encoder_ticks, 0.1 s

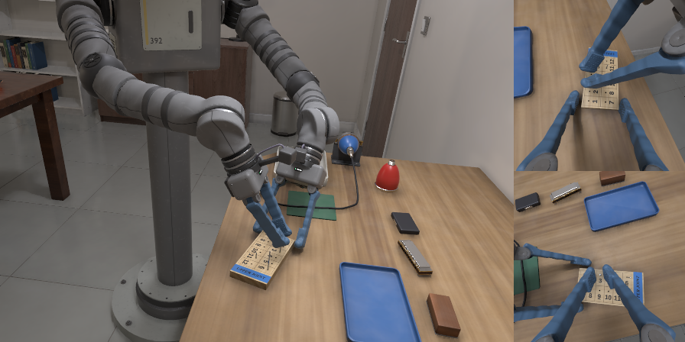R joints 68 4 -63 40 87 -71 -2, 765 9 855, 32 39 -86, 77 -64 0, 15. L joints 54 16 -52 62 -134 69 -49, 720 35 823, 34 -52 -79, -84 -54 0, 82. Camera 1280 -342 1303, -78 44 -45, 46 89 6
2826,2091,1337,2504,3041,1240,2026,15,2661,2234,1461,2750,525,2838,1494,82

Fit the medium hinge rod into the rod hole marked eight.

2825,2080,1339,2479,3039,1252,2007,15,2649,2238,1469,2768,515,2826,1522,87
